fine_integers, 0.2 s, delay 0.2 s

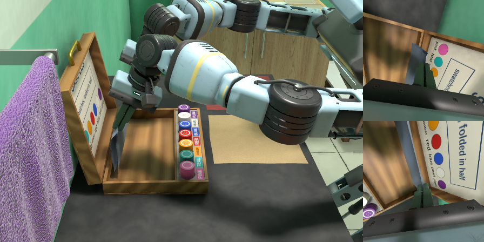R 745 -54 155, 47 -1 -88, 88 0 47, 2. L 750 133 153, 46 -1 -89, 89 2 46, 2. Base. Camera 623 975 680, -2 -85 -53, -100 2 0
74505,-5401,15538,19552,19430,4774,226,75005,13314,15340,19349,19648,4657,226,0,0,0

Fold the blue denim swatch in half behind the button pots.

74711,-5405,15429,19547,19396,4776,426,75135,13403,15178,19338,19654,4696,406,3,-4,-2
